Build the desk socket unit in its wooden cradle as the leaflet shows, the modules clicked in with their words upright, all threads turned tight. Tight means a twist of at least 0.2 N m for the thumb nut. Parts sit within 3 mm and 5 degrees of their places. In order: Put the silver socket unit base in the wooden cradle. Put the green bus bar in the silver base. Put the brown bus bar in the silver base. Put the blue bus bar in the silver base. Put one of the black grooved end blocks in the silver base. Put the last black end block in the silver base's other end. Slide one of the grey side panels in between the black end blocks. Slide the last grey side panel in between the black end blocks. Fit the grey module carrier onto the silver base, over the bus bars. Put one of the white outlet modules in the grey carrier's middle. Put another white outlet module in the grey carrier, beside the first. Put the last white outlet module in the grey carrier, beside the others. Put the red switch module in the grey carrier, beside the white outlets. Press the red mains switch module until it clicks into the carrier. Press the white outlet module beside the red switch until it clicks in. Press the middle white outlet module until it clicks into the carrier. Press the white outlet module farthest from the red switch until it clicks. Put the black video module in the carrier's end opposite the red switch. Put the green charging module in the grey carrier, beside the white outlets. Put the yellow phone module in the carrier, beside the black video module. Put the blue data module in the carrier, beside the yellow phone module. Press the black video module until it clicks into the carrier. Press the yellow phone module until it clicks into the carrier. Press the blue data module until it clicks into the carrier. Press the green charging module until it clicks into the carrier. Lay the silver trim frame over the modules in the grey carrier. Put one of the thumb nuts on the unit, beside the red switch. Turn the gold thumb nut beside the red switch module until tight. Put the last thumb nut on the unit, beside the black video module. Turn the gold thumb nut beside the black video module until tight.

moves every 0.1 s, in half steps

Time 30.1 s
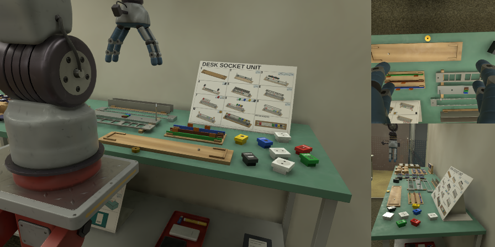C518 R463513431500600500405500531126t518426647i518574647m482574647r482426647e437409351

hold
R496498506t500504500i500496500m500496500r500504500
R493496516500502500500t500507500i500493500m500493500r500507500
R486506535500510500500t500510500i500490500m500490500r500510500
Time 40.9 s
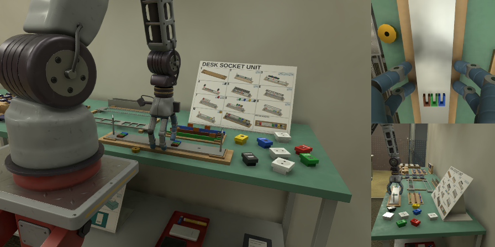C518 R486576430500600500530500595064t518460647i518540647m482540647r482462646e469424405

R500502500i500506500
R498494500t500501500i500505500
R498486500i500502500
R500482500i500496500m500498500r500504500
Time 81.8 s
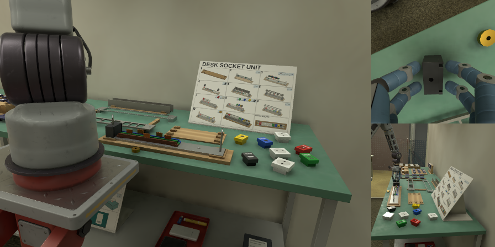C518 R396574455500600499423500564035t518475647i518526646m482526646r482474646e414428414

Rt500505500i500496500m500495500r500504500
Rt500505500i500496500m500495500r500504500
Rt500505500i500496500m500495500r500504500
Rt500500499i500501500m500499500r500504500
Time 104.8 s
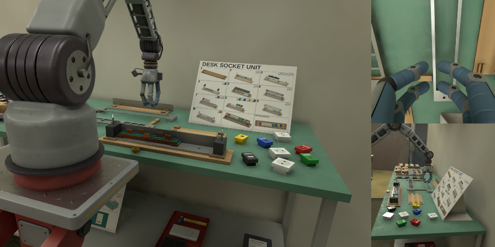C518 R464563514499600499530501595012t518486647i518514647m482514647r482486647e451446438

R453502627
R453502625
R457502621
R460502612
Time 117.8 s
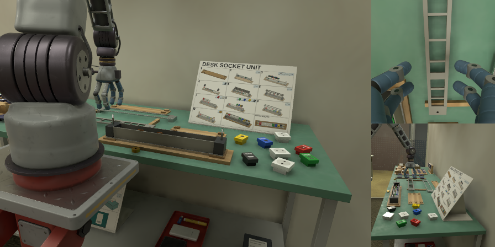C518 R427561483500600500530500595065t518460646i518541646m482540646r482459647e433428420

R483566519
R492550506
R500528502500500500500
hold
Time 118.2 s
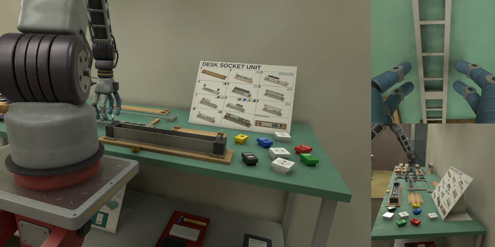C518 R425571485500600500530500595065t518460646i518541646m482540646r482459647e431435427

hold
hold
R500514500
R500526500
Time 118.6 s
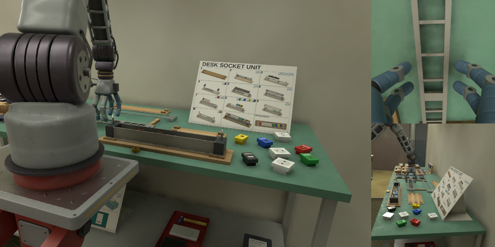C518 R425572485500600500530500595065t518460646i518541646m482540646r482459647e431435428

R500532500
R502526498
R500518500
R500506500
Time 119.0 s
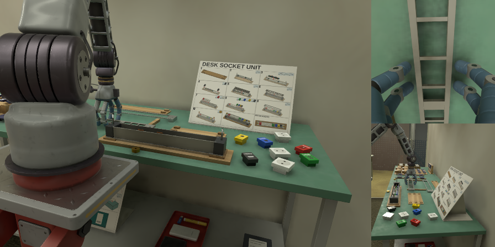C518 R425578485500600499530500595065t518460646i518541646m482540646r482459647e430438431

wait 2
Rt500504500i500496500m500496500r500504500
Rt500505500i500495500m500495500r500505500
Rt500505500r500505500
Rt500505500i500495500m500495500r500505500
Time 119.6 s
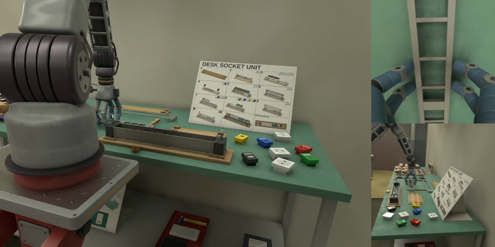C518 R425578485500600500530500595058t518463646i518537646m482537646r482463647e430438431

Rt500505500i500495500m500495500r500505500
Rt500505500i500495500m500495500r500505500
Rt500503500
Rt500509498i500487497m500487497r500513497
Rt500515496i500477494m500478494r500522494
Rt500517495i500475493m500475493r500524493
Ri500476494m500476494
Rt500516496r500523494
R502490500
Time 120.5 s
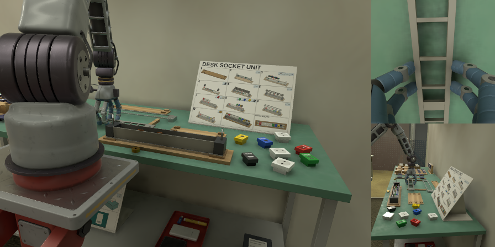C518 R425578485500600500530500595050t518468646i518534646m482533646r482467646e430438431

R502474498
R513458489
R529446474
R551446455498500502500
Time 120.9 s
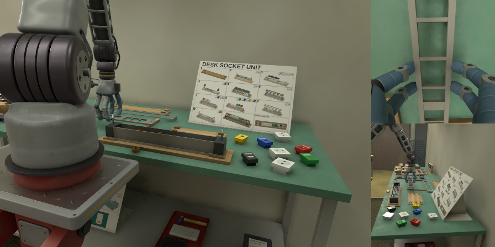C518 R428570483500600500530500595050t518468646i518534646m482533646r482467646e432433426

R570452436496500502500
R588462423494500500500
R595468416
R597472414496500500500
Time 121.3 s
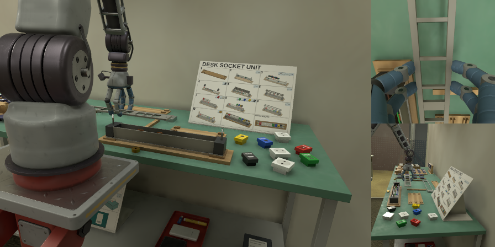C518 R444562468499600497530503595050t518468646i518534646m482533646r482467646e441424413

R597474414496500500500
R597474414494500500500
R597472414494500500500
R597472414
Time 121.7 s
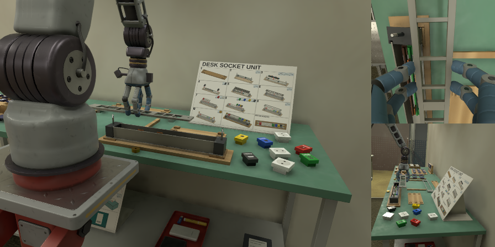C518 R463557451498600495530506595050t518468646i518534646m482533646r482467646e450418401

R595474414496500500500
R588482423
R574490434496500498500
R557504451
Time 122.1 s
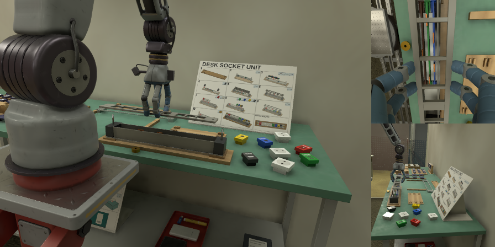C518 R479553437497600494530507595050t518468646i518534646m482533646r482467646e456415390

R538514468
R521518483
hold
hold
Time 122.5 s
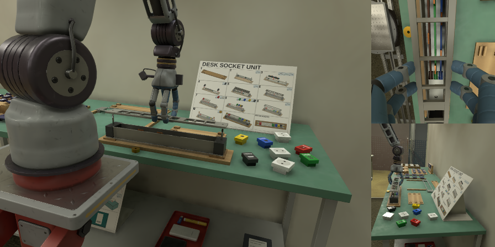C518 R486555431498600492530508595050t518468646i518534646m482533646r482467646e459416390

R500500502
hold
hold
hold
R500502500
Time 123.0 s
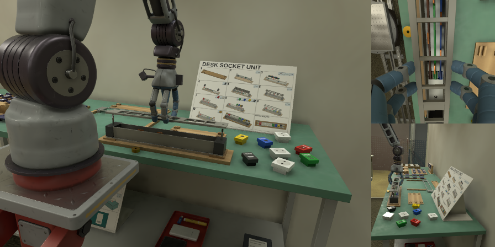C518 R486556431498600492530508595050t518468646i518534646m482533646r482467646e459416390

R500506500
R500510500500500502500
R500512500
R500512500
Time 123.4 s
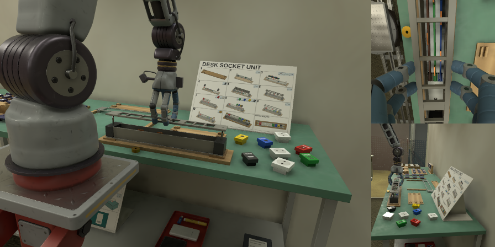C518 R486558431497600492530508595050t518467646i518534646m482533646r482467646e460416392

R500512500
R500512502
R500512502
R500512502
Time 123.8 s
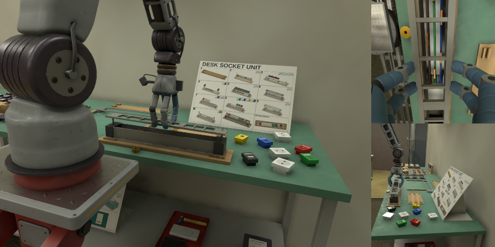C518 R486560431497600492530508595050t518467646i518533646m482533646r482467646e461417394

R500512502
R500512500502500498500
R500512500508500498500
R500510498512500497500
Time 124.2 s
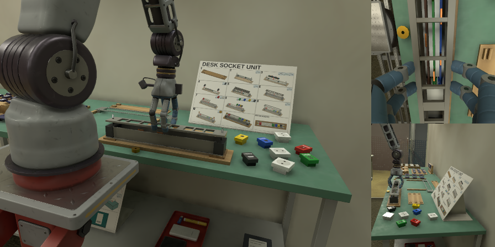C518 R486563431498600495530505595050t518467646i518533646m482533646r482467646e462418395

R500510498510500497500
R500510498508500498500
R500512500
R500512500
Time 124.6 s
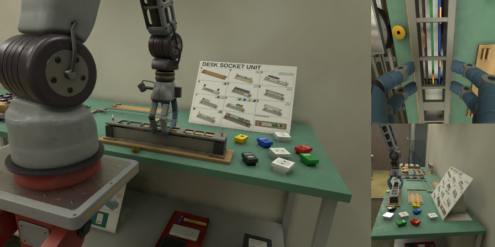C518 R486565431499600500530500595050t518467646i518533646m482533646r482467646e463418395

R500514500
R500510500
hold
R500500500
hold
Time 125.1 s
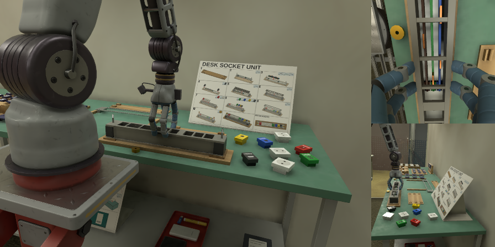C518 R486566431499600500530500595050t518467646i518533646m482533646r482467646e464419396

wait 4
Rt500513497i500481496m500481496r500519496
Rt500505499i500493499m500493499r500507499
Rt500499500i500500501m500500501r500500501
Ri500501500m500501500r500499500
Rt500499500
Ri500501500m500500499r500499500
Rt500498500i500502500m500502500r500498500
Rt500496500i500504500m500504500r500496500
Ri500503500
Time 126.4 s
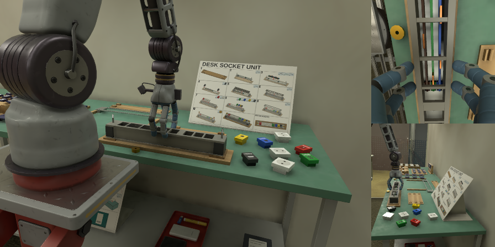C518 R486566431499600500530500595059t518463646i518538647m482538646r482463647e464419396

Rm500502500r500498500
Rr500499500
hold
R500498500
R500484500
R502468500
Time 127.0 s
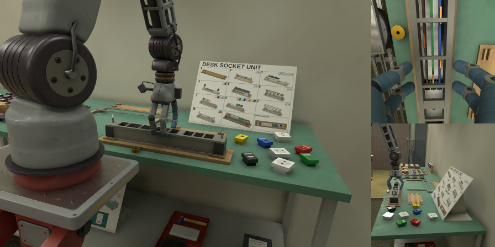C518 R486564431499600500530500595062t518461646i518539647m482539646r482461647e463418395

R510448499500498500500
R524436497500496500500
R558438493500494500500
R592454489500490500500
